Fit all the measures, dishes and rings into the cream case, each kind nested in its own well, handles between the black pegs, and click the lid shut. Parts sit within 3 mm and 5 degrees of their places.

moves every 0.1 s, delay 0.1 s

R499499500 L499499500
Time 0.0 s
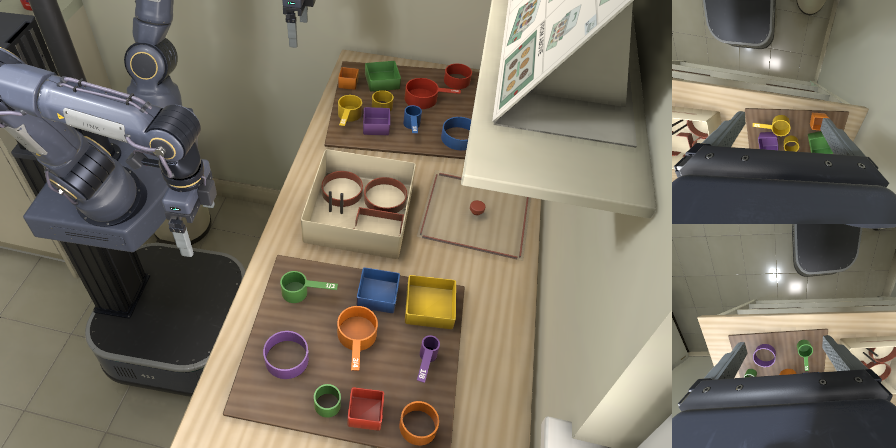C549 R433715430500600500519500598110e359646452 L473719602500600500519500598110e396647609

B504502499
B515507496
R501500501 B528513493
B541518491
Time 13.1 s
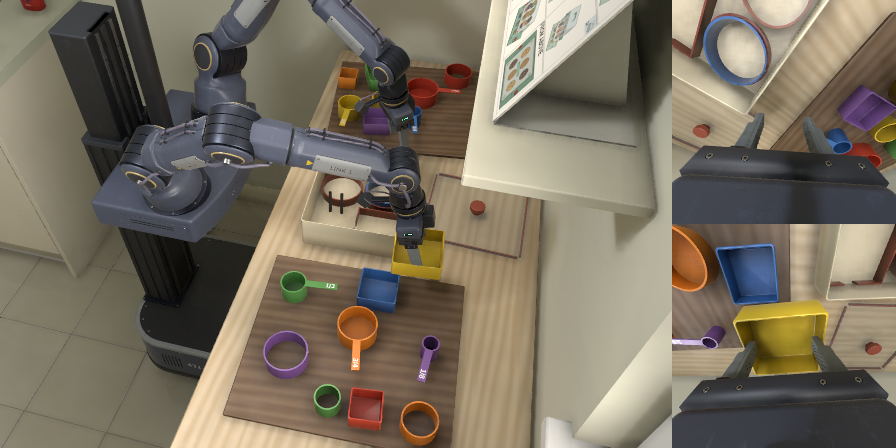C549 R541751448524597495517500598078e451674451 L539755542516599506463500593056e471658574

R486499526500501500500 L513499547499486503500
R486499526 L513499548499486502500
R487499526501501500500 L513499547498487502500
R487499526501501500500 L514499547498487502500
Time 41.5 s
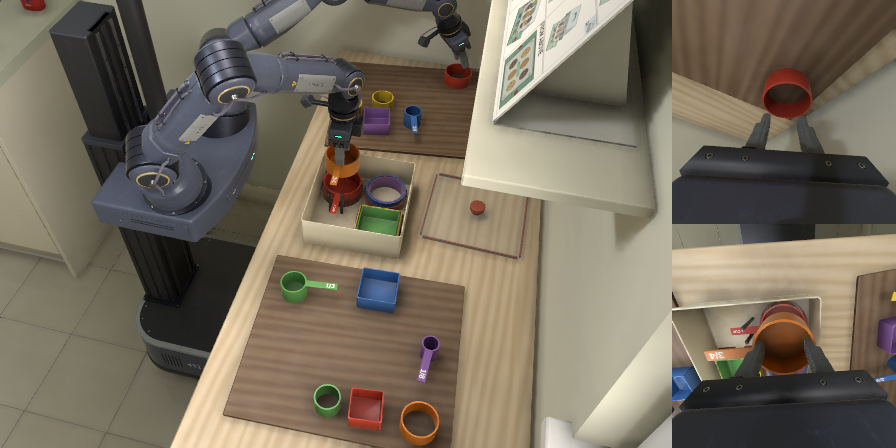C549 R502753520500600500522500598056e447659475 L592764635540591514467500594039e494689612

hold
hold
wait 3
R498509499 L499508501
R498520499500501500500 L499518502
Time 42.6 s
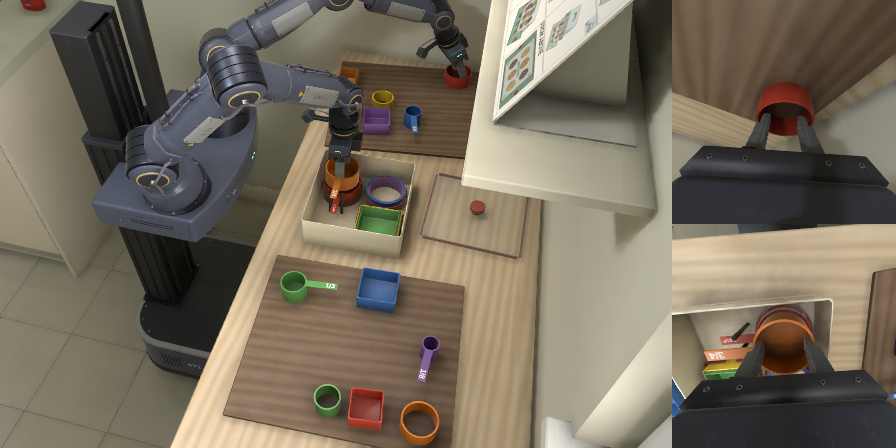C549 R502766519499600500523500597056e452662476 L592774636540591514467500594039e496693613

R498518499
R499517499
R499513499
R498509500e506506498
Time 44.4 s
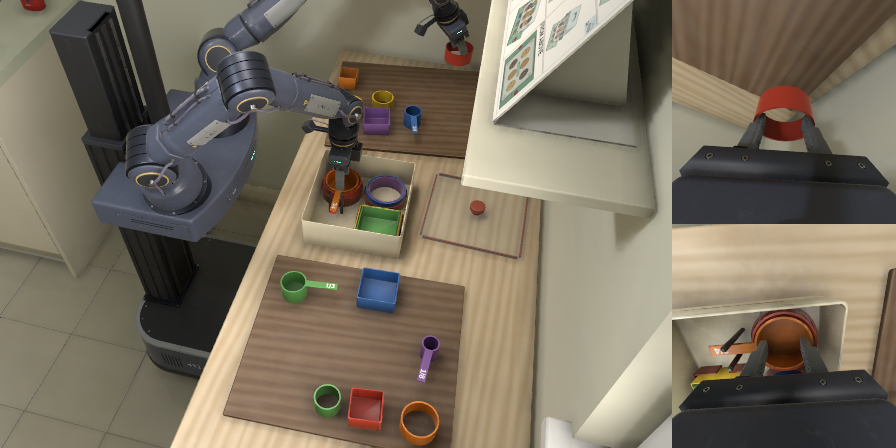C549 R502772519499600500523500597046e455665477 L589753633541590514467501594052e489678611

R498462500 L486498489
R499470500 L493499494
R499482499
R499491499 L499500499
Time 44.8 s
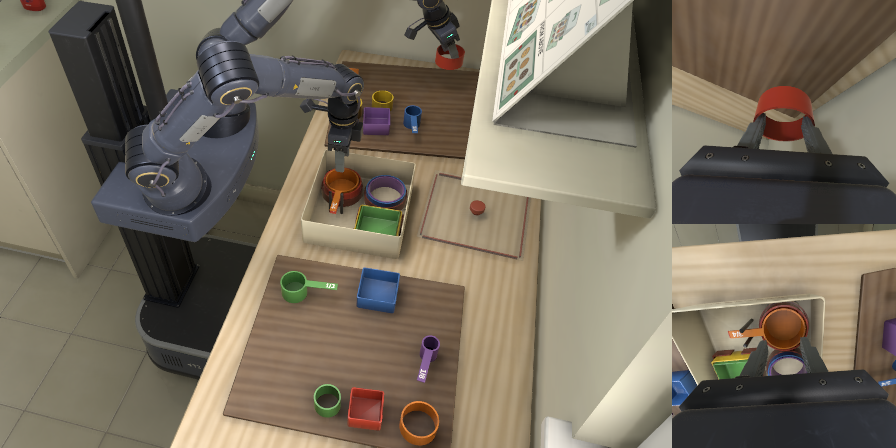C549 R501756519500600500522500597046e448659475 L581752626541590514467500594052e484671609

hold
hold
hold
B499497504
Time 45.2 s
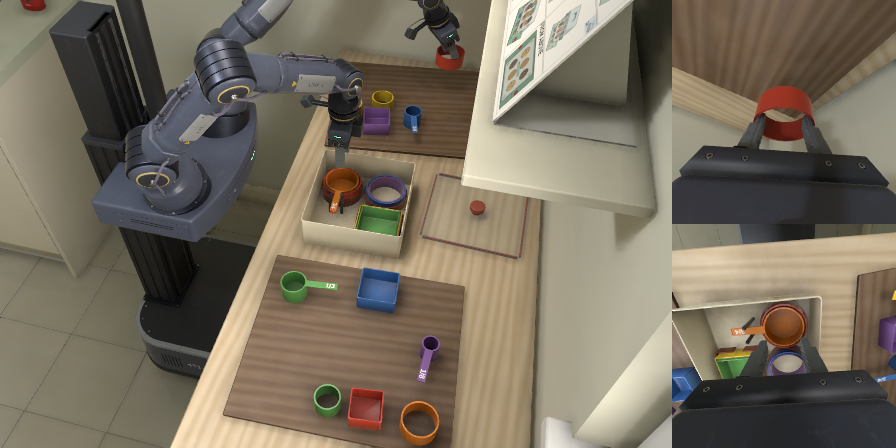C549 R502753519499600500522500597046e447659475 L581752626540591514467500594052e484672609

B497488516
B495476533
B493465548
B492458558
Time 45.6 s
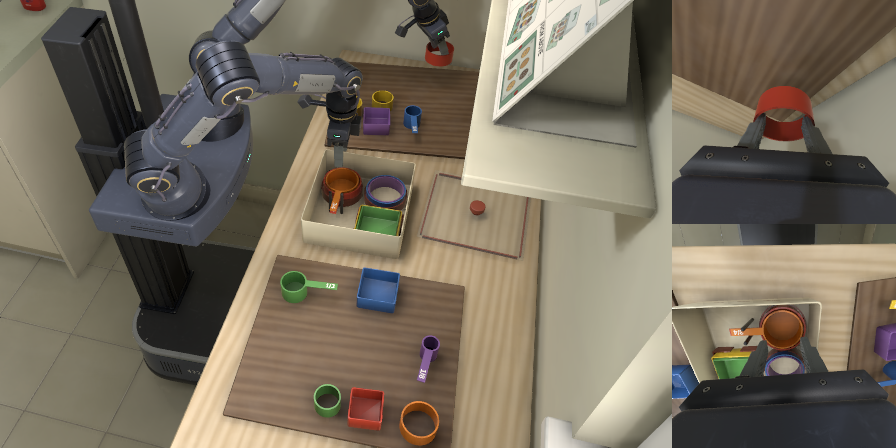C549 R500754520499600500515500599046e448659473 L572752633539591517460500592052e478671608

B492454563
B492453564
B492458558
B493465549
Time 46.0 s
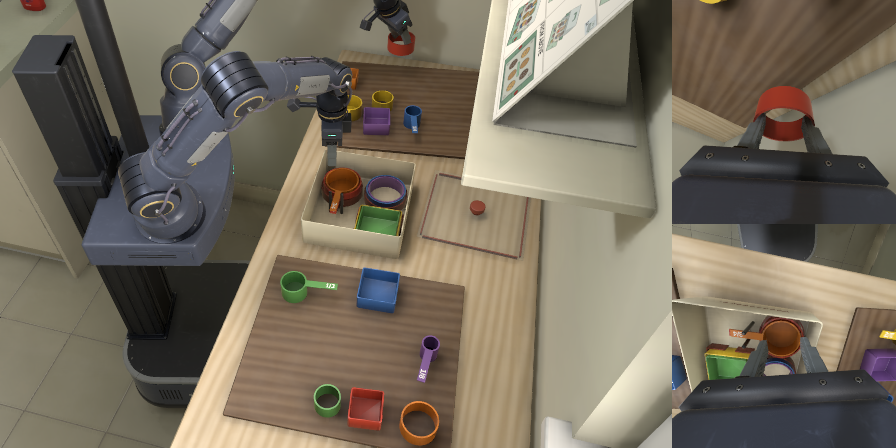C549 R494753521499600500496500600046e453659465 L544752645535590524444500583052e457672604

B495476534
B497488517
hold
hold
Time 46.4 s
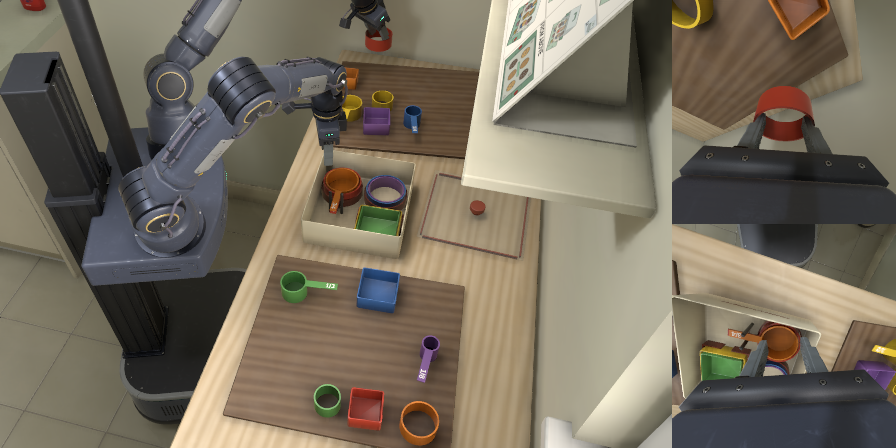C549 R492753522499600500488500599046e456659462 L531752649533590527437500577052e445672601

hold
hold
hold
hold
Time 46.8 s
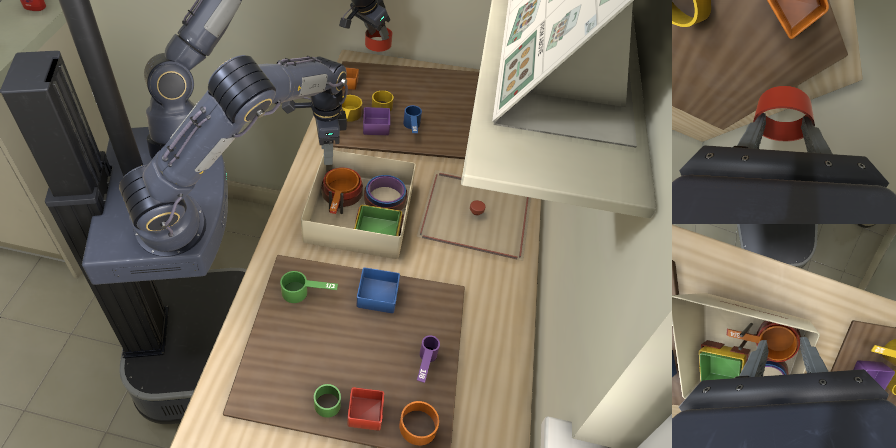C549 R492753522499600500488500599046e456659462 L531752650533590527437500577052e445672601

hold
R502500492500501500500 L499499491500501500500
R505500483500502500500 L499499482500502500500
R509500471500503500500 L499498470500504500500
R512500462500503500500 L499499460500505500500
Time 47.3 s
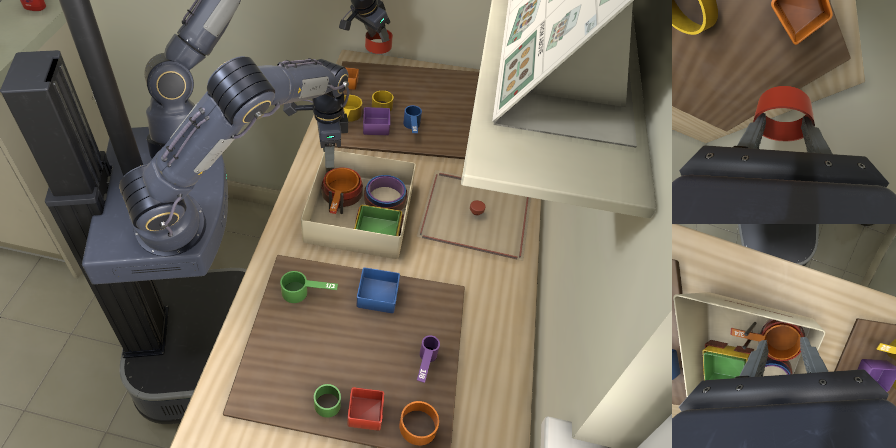C549 R493754519499600500490500599046e456658460 L531752646534591526438500578052e445670599

R514501456500504500500 L499499452500506500500
R515502454500505500500 L499499450500507500500
R516502452500505499500 L499499449500507500500
R516502452500505499500 L500499448500507500500
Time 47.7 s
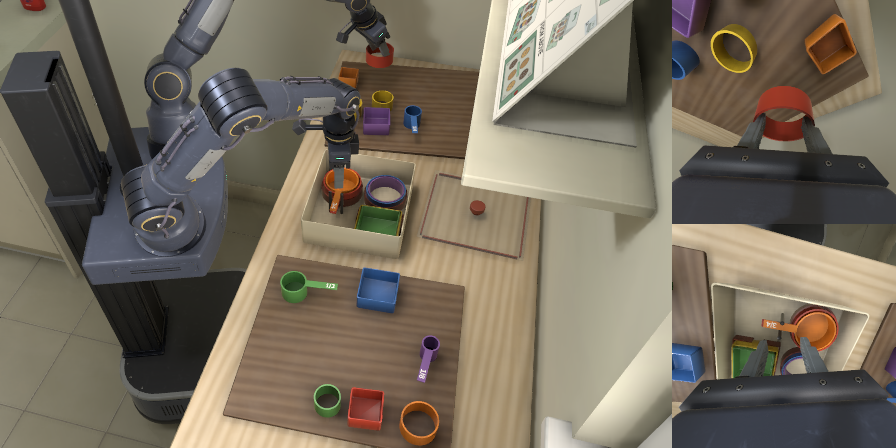C549 R499754503499600500495500600046e453657450 L531752630535591523444500583052e442664592

R516503452500505500500 L500500448500507500500
R516504453500505500500 L499500449500507500500
R516505452500506500500 L499500448500507500500
R516504452500505500500 L499500448500507500500
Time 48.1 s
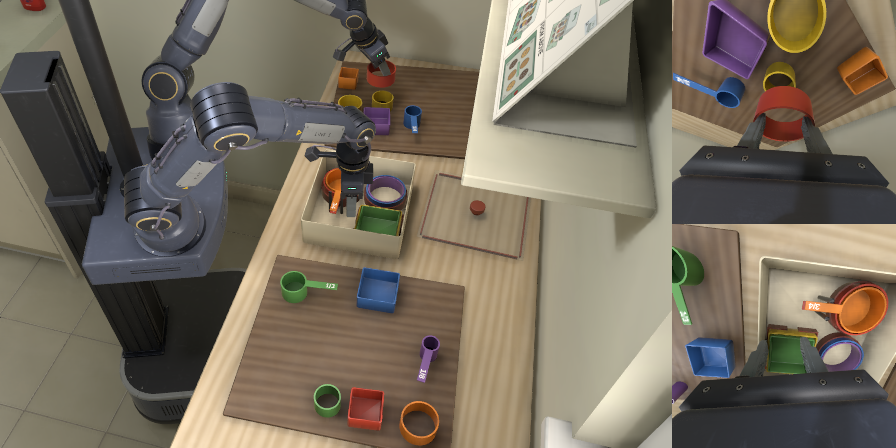C549 R507756479500600500503500600046e451657441 L531752604538590519455500589052e441659584

R516505453499505499500e502508482 L499500450500507500500
R516506452499505499500e503509482 L499500449500507500500
R516507454500505500500 L499500450500507500500
R516508455500505500500 L499500449499507500500
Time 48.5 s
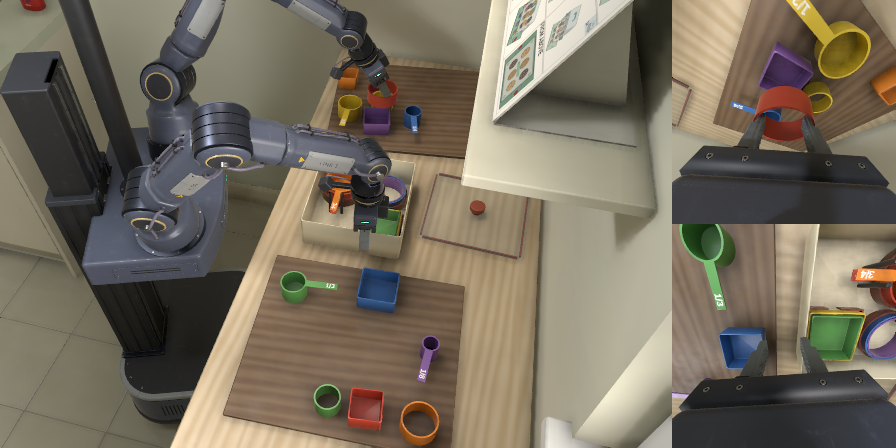C549 R513758461500600500511500599046e451660433 L531753584540590516463500593052e441657575

R513509460500504500500 L499500449499507500500
R510509467500504499500 L499500449500507500500
R507507478 L499501449500507501500
R504504487499501500500 L499500449500507500500
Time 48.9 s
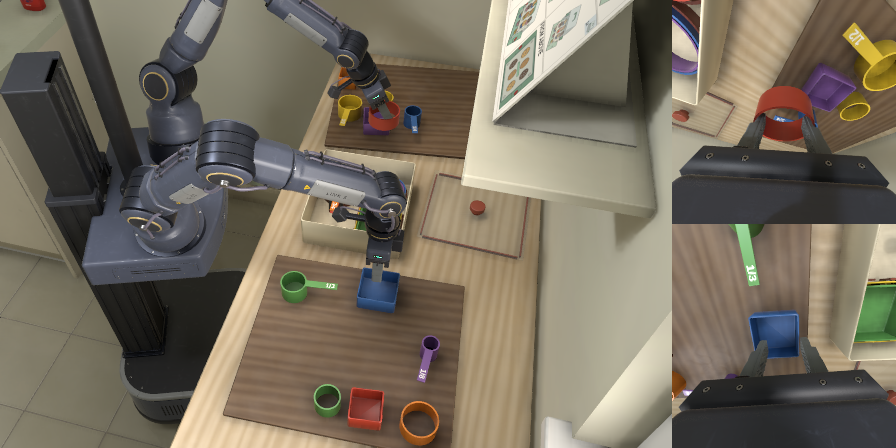C549 R521763441500600501518499598046e453665428 L530753559541590511475500597052e442656566

R502501494499501500500 L499500450500507500500
L499500449500507500500
L499501451500507500500
L499501450499507500500
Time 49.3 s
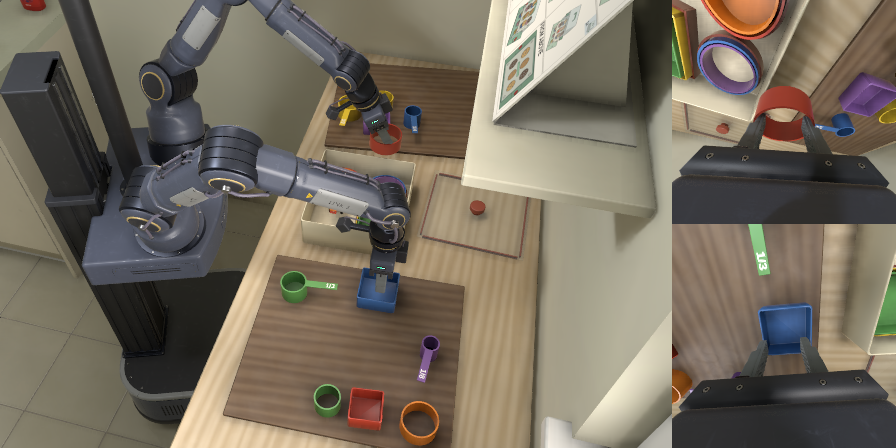C549 R522764437500600500520500598046e454666427 L530754536542591507485499599052e444657555

L499500457499506500500
L499500466500505500500
L499500476500503499500
L499500484500502499500
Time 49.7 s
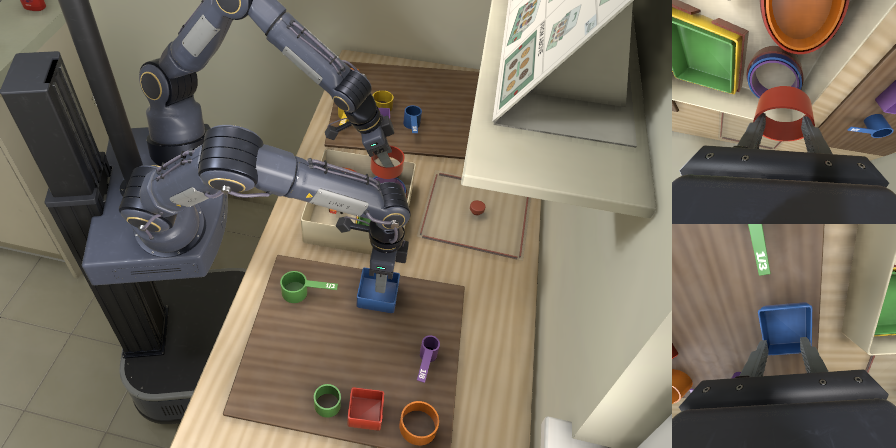C549 R522764437500600500520500598046e454666427 L530754518542591503493500600052e446660547

L499499494
L499499499
hold
hold
hold
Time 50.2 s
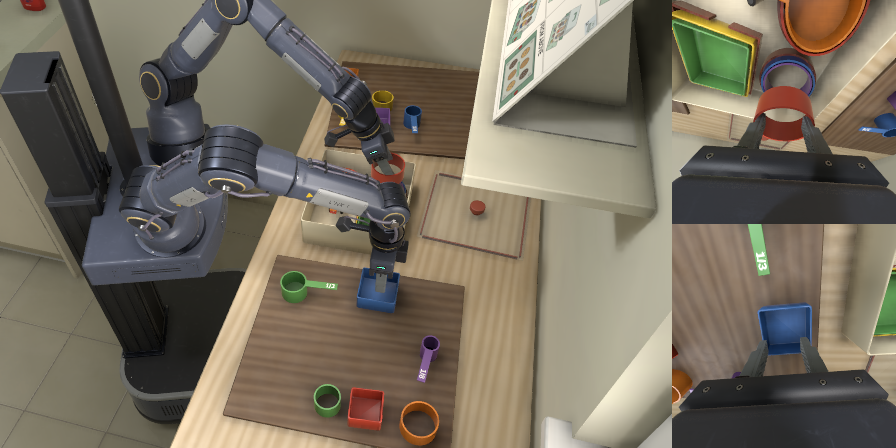C549 R522764437500600500520500598046e454666427 L530754512542591502496500600052e446661544

hold
R498499502 L499499503
R498499503
R499498502 L499500503
hold
L499499501
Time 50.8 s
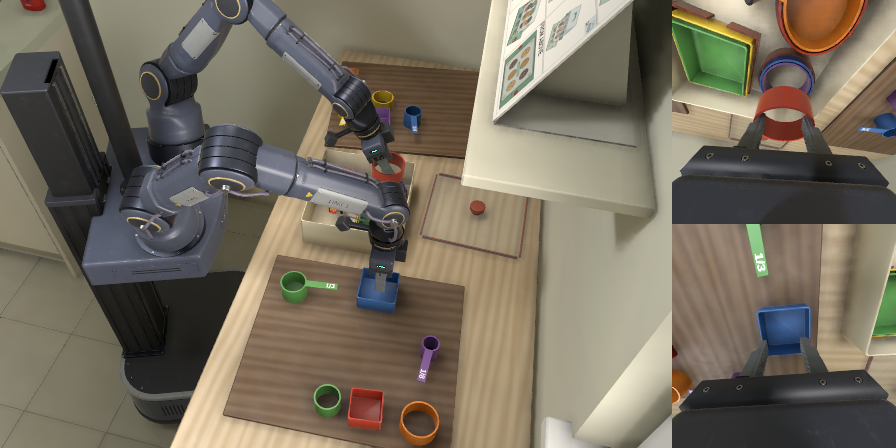C549 R522764437500600500520500598046e454666427 L530754513542591502496500600052e446661544

hold
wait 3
R497508503 L498510501499500500500
R495517504 L498521501
R496521503 L499528501499500501500
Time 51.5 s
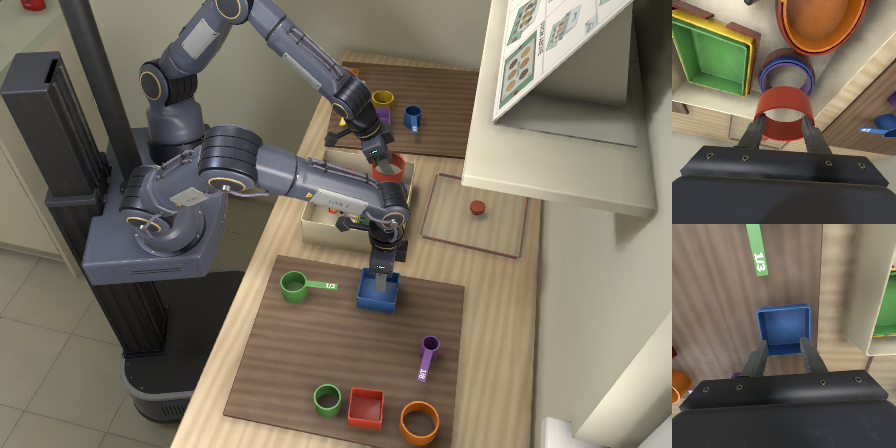C549 R522765438500600500520500598046e455666427 L530756513542591502496500600052e447661544

R498520501 L499529501
R499515501 L499526501
R499508501500500500515 L499520501
L498517501
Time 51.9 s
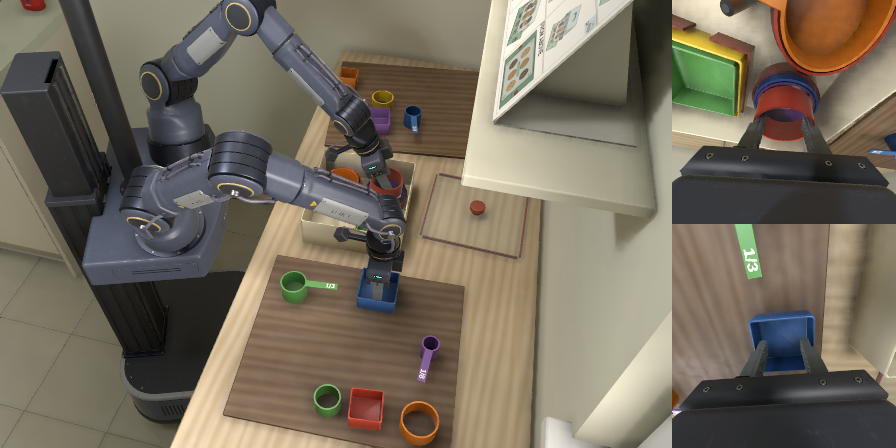C549 R521774438500600500520500598046e458669427 L530769513541591501496501600052e451666541

L498517501e508509497
L499512500e507507499
R499499501 L499509501
L499504501
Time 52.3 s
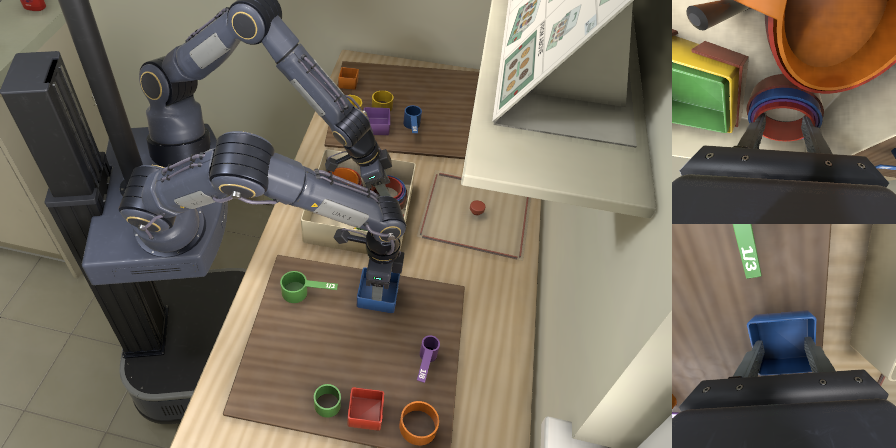C549 R521775438500600500520500598058e458669427 L530776513541591501496501600052e454670539

hold
hold
hold
R499495501 L499500501500500500490
R499491501
